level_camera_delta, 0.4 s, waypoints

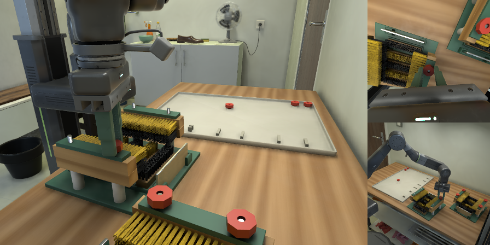R -114 180 357, 0 100 0, -3 0 -100, 27. Base. Camera 301, 0 38 92, 100 1 0

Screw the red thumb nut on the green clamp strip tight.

R500500500499541500489 B500500500
